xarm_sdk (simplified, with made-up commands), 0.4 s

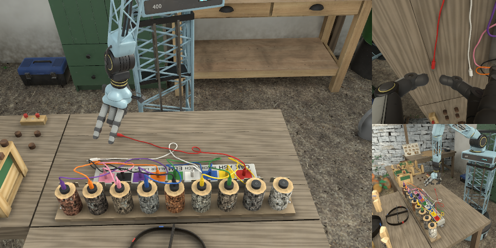R 435 -297 885, -2 -17 -99, 84 -53 8, 22, tips 0 -24 158, 30 125 157, 0 22 161, -30 125 157. Camera 1418 -291 1751, -70 19 -69, 28 96 -1
arm.set_servo_cartesian([434.9, -296.9, 885.4, 175.5, 8.6, 57.0])
arm.set_gripper_position(124)
arm.move_thumb(0.0, -23.7, 158.0)
arm.move_index(30.3, 124.6, 156.9)
arm.move_middle(0.0, 21.9, 160.5)
arm.move_ring(-30.3, 124.8, 156.7)

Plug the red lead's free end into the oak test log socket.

arm.set_servo_cartesian([430.0, -305.1, 854.5, 175.7, 7.9, 55.7])
arm.move_thumb(0.0, -23.5, 158.0)
arm.move_index(30.3, 124.4, 157.2)
arm.move_middle(0.0, 22.6, 160.7)
arm.move_ring(-30.3, 124.4, 157.1)
